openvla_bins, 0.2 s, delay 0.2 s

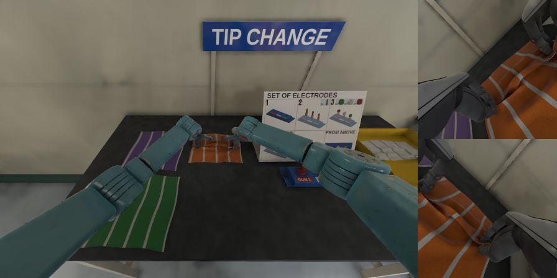R 126 33 730, 0 72 69, 3 -69 72, 4, tips 15 35 124, 21 53 125, 4 55 125. L -54 27 734, 0 71 70, -3 70 -71, 2, tips 16 -35 124, 21 -50 125, 4 -55 125. Base. Head 0 43. Camera 536, 0 -73 -68

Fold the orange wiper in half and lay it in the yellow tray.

127 124 125 128 128 128 1 128 128 128 128 128 128 128 128 128 128 125 125 128 128 128 0 128 127 128 128 128 127 128 128 128 128 128 128 128 128
